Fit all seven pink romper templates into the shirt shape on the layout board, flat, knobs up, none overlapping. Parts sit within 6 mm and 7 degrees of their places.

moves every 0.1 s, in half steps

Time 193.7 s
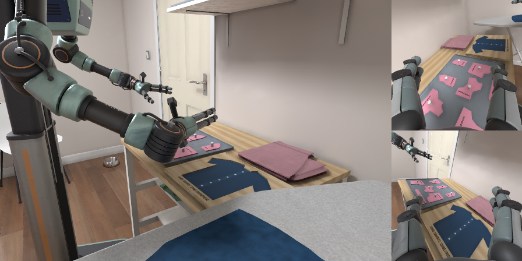C517 R496547436522507597594471481126t500425646i512574647m488574647e414504387 L456551572585529456449522417126t500575645i512426647m488426647e338495590

R497498500 L497498500
B502497497
B507490489
B513480478
B519469467
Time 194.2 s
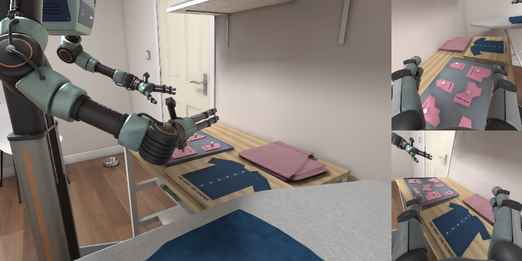C517 R497546427526507596593470477126t500425646i512574647m488574647e414504382 L463551565583529452445522419126t500575645i512426647m488426647e344495588

B524460457
B528453450
B530449445
B532445441
B533444440
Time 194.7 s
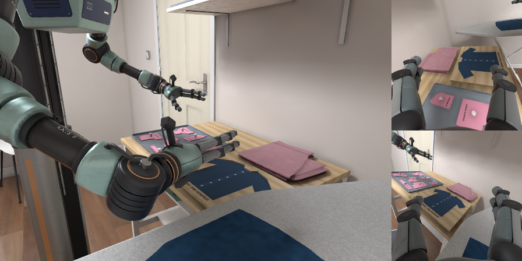C517 R503547379545507589586471459126t500425646i512574647m488574647e413504354 L498551520571529436430522432126t500575645i512426647m488426647e383495569

L496498501 B533444440
R497498500 B531446443
B527452449
B524460456
B520467463
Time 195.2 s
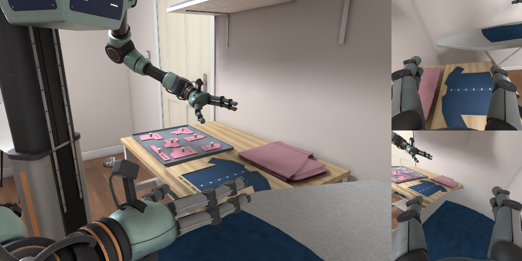C517 R499547332561507579577471443126t500425646i512574647m488574647e405504325 L521551472558530424419522446126t500575645i512426647m488426647e419495542

B515477474
B508488486
hold
hold
hold
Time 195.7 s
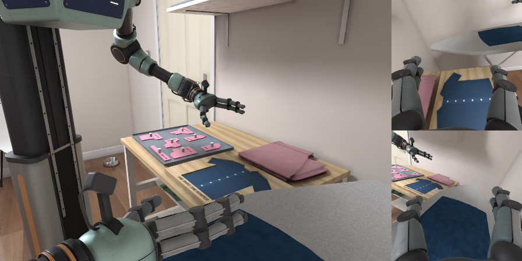C517 R497547325564507577575471440126t500425646i512574647m488574647e402504318 L524551464555529422417522449126t500575645i512426647m488426647e427495534

hold
hold
hold
hold
hold
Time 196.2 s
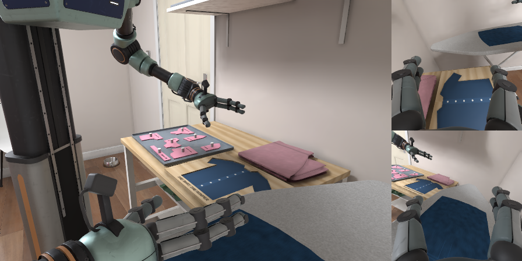C517 R497547324564507577575471440126t500425646i512574647m488574647e402504318 L525551463555529422417522449126t500575645i512426647m488426647e427495534

hold
L498500504t500497500i500504500m500504500
L498502507503502500500t500488500i500512500m500512500
L498508514508506501500t500488500i500512500m500512500
L498516524514510502500t500490500i500511500m500511500
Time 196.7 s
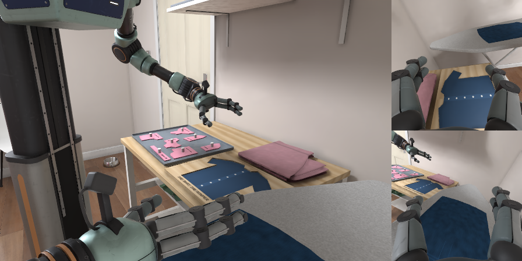C517 R497547325564507577575471440126t500425646i512574647m488574647e402504318 L524552466553533422415523453108t500564646i512438647m488438647e428494535

L498522537518514501500t500493500i500511500m500511500
L499528548524518502500t500494500i500511500m500511500
L499528554527518502500t500495500i500511500m500511500
L499528554527518502500t500494500i500511500m500511500
L497526552527516502500t500493500i500511500m500511500
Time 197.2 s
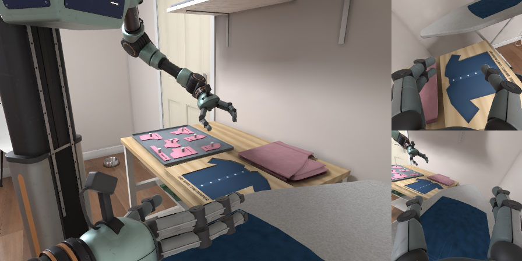C517 R497547325564507577575471440126t500425646i512574647m488574647e402504318 L524560479540551424409530473083t500555646i512454647m488454647e436488543

L497526555528516504500t500492500i500511500m500511500
L496524554528516504500t500491500i500512500m500512500
L496524554528516501500t500491500i500512500m500512500
L494526555528516501500t500491500i500512500m500512500
L494526555527516502500t500491500i500513500m500513500
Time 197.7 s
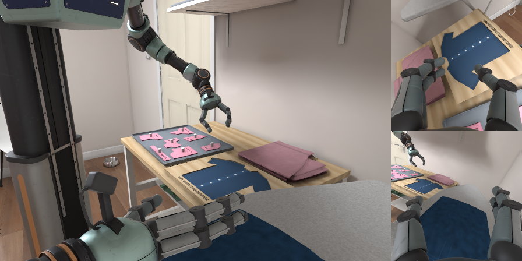C517 R497547325564507577575471440126t500425646i512574647m488574647e402504318 L523568494528570434406532495053t500541646i512471647m488471647e443482547

L493526553526516505500t500489500i500513500m500513500
L493526553528516504500t500488500i500506500m500506500
L494524552527516502500t500487499i500505499m500505499
L494524552527516502500t500487499
L493526553525516503500t500496499i500505499m500505499
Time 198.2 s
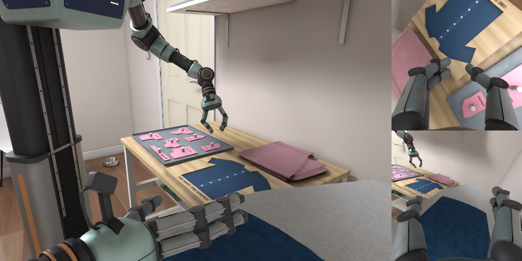C517 R497547325564507577575471440126t500425646i512574647m488574647e402504318 L522576508516585450406528517025t500523645i512482646m488482646e446481548

L494526555526516505500t500488496i500512497m500512497
L496526554526516505500t500498500i500501500m500501500
L497526552525514503500t500488497i500506498m500506498
L494526552525514503500t500501502i500494502m500494502
L493526553528514504500
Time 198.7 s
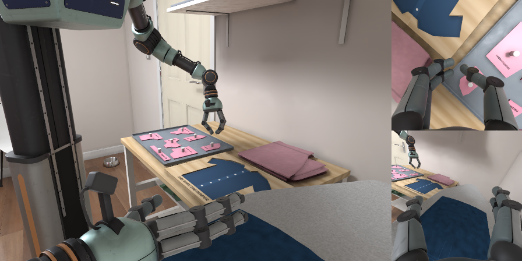C517 R497547325564507577575471440126t500425646i512574647m488574647e402504318 L520583523507595470408518536012t500516644i512486646m488486646e449485545

L496526554528514504500
L496526554526514505500
L494526552525514503500i500499500m500499500
L492524549525514503500
L492520539522512503500
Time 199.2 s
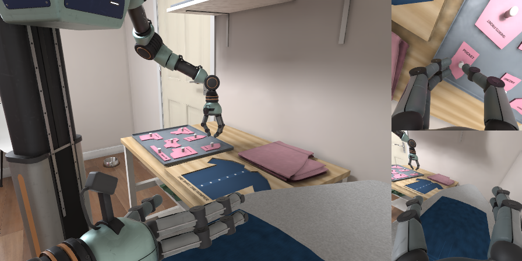C517 R498547325564507577575471440126t500425646i512574647m488574647e402504318 L519591538501600492413505550019t500519645i512482647m488482647e450491541

L494514532517510502500
L496508521511506501500
L497502510506502501500
L497500502503500500500
hold
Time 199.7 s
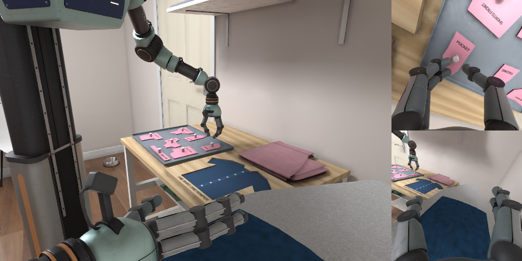C517 R497547325564507577575471440126t500425646i512574647m488574647e402504318 L519593542500600500415500553019t500519645i512482647m488482647e451493539

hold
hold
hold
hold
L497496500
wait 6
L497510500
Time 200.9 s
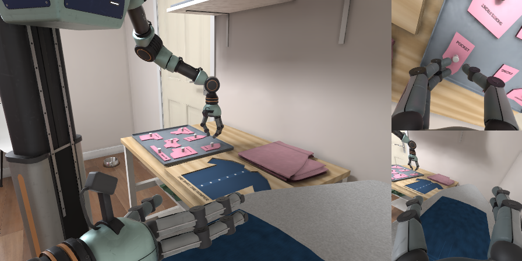C517 R497547325564507577575471440126t500425646i512574647m488574647e402504318 L519592541500600500415500553019t500519645i512482647m488482647e451493539

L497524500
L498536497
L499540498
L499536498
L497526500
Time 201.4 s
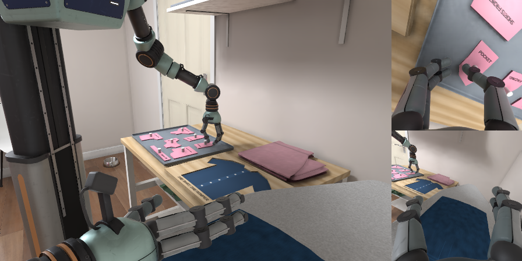C517 R497547325564507577575471440126t500425646i512574647m488574647e402504318 L519601541500600500415500553019t500519645i512482647m488482647e453499533

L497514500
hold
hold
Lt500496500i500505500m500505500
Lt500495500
